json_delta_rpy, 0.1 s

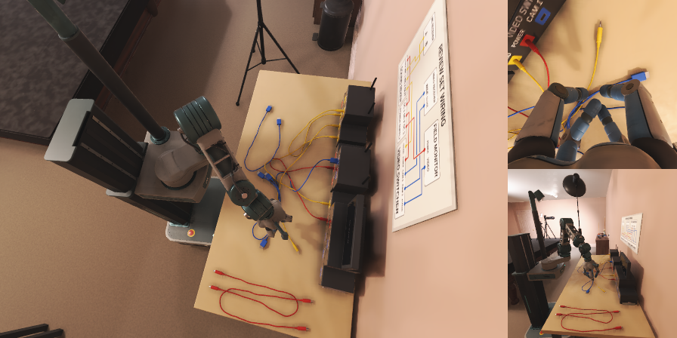R 474 -147 86, 20 6 -98, -98 7 -20, 25, tips 0 -22 157, 31 0 157, 0 22 157, 7 0 143. Base. Camera 506 -336 1064, -13 36 -92, 99 11 -10

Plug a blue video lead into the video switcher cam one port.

{"arm": {"position": {"x": -8.5, "y": -16.0, "z": -4.7}, "rotation": {"roll": 0.5, "pitch": 2.6, "yaw": -5.1}}}
